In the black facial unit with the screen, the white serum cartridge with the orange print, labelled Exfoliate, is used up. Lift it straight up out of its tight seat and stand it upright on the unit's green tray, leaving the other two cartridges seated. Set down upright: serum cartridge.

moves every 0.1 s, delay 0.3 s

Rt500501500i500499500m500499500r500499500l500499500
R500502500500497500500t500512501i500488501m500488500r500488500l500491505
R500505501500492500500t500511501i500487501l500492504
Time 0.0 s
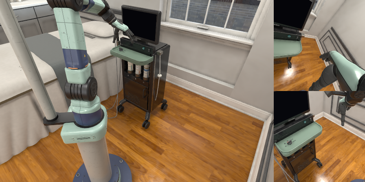C538 R473602516500600500600500510096t515488623i521606624m504606625r487607622l472604602e432524419

R501508501500486499500i500494501m500489500r500490500
R501511501500482499500t500504500i500497500r500496500l501496502
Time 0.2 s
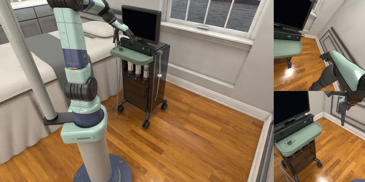C538 R473602516500600500599500510096t515491624i521602625m504603625r487603622l472602603e432524419

R501513501500478498500t500510501i500495500m500498500
R501515501500476498500t500502500i500498500
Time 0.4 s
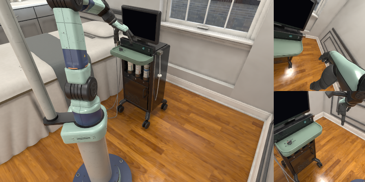C538 R473604516500600500599500517080t515499624i521594626m504595625r487595622l472594607e432524418

R500516501500475498500
R500516501500475497500i500502500
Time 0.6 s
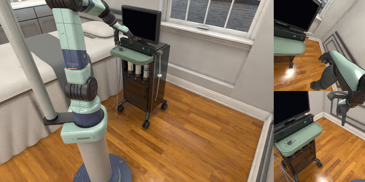C538 R473606516501600500596499528075t515502624i521592626m504593625r488593622l473594608e432524416

R501516502501475497500
R501517502501475496500
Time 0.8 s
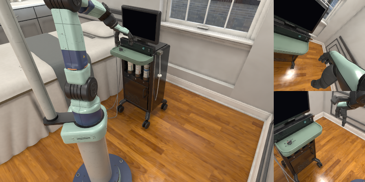C538 R473608516502600500591498542074t515503625i521592626m504593625r488593622l473594608e431524414

R500517502501476495500
R500517502501476495500
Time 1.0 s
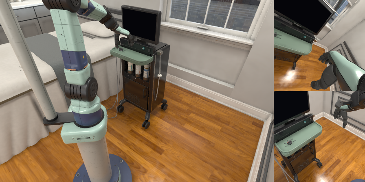C538 R474611517504600500583496555075t515502624i521592626m504593625r488593622l473594608e431524412

R500518503501476494500
R500519503501475494500
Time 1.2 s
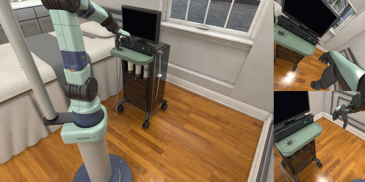C538 R474614517507600501575494566076t515502624i521592626m504593625r488593622l473594608e431524411

R500521502501476493500
R500521503501476493500
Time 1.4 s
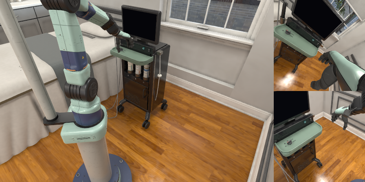C538 R474617518509600503564492576076t515502624i521592626m504593625r488593622l473594608e431524411

R500522503502476492500
R500523504502476491500
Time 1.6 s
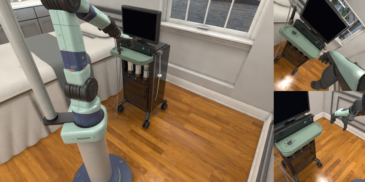C538 R474620518513599505552489584076t515502624i521592626m504593625r488593622l473594607e431524411

R499525504502477491500
R499527505503477490500
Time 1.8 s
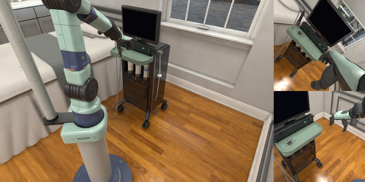C538 R474624519516598507540487591076t515502624i521592626m504593625r488593622l473594607e432524413

R499530506503478489500
R499532507504478488500
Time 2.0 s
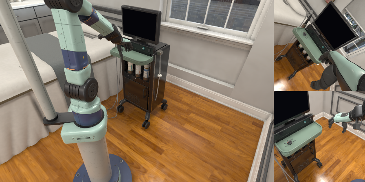C538 R474628520520597511526484595076t515502624i521592626m504593625r488593622l473594607e433524415

R497536508504479487500
R498539509505481485500
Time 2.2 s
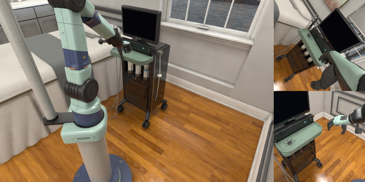C538 R474632521525596515512481597076t515502624i521592626m504593625r488593622l473594607e435524419

R497543512506482484500
R497546515507484482500
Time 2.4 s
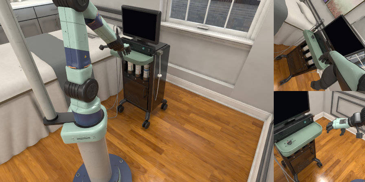C538 R474638522529593521499479598076t515502624i521592626m504593625r488593622l473594607e437525424

R497549517507486480500
R496552519507488479500
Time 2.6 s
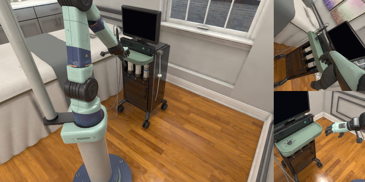C538 R474645524535590527486476596076t515502624i521592626m504593625r488593622l473594607e438527433

R496553521508490478500
R496553524508490477500
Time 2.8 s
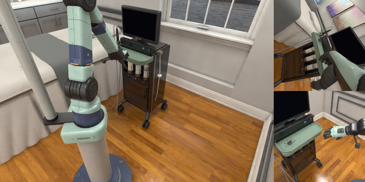C538 R473653527541584534475474593076t515502624i521592626m504593625r488593622l473594607e439531444

R496552526508491477500
R495552528508491477500
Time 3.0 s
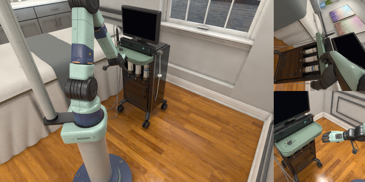C538 R473661531549577540466474591076t515502624i521592626m504593625r488593622l473594607e439538458

R495551531508491477500
R496550533508491477500
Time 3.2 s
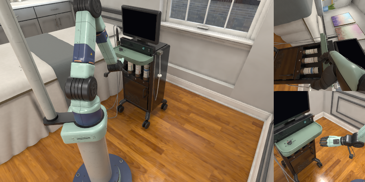C538 R473669536556568546458475587076t515502624i521592626m504593625r488593622l473594607e438547471

R497548535508490478500
R498546538508490478500
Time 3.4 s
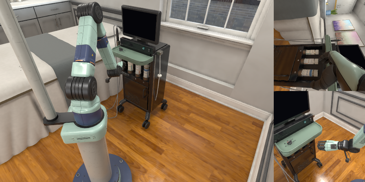C538 R472678541562558552451478584076t515502624i521592626m504593625r488593622l473594607e436559482

R501544541508490478500
R503542545508490478500
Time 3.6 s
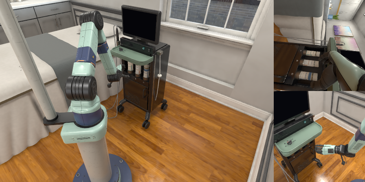C538 R472685547566547558443481580076t515502624i521592626m504593625r488593622l473594607e433571490

R507539550509490479500e493573522
R512535554509490479500
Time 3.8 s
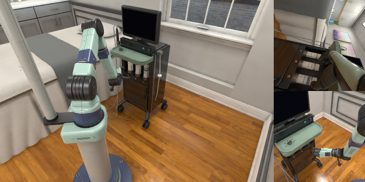C538 R472692554568536564437485576076t515502624i521592626m504593625r488593622l473594607e432583496

R517529554509490481500
R521521551508492483500
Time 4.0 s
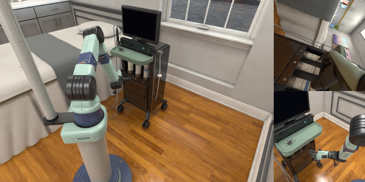C538 R473699562568524569431490572076t515502624i521592626m504593625r488593622l473594607e430595500

R521514543507494487500
R519507534
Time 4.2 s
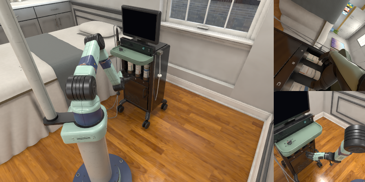C538 R476704572566513574426495567076t515502624i521592626m504593625r488593622l473594607e430606503

R515503522502498496500
hold
